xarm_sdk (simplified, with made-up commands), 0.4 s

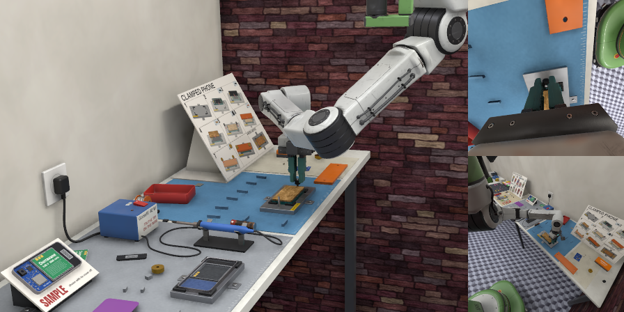R 701 -62 865, -1 0 -100, -100 3 1, 15. Base. Camera 195 1702 1448, 35 -90 -27, -93 -36 -4
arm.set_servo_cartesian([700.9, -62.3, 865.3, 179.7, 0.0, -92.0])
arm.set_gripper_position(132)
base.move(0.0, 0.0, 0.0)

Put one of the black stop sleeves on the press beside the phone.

arm.set_servo_cartesian([700.6, -62.0, 854.9, 179.7, 0.0, -92.0])
arm.set_gripper_position(3)
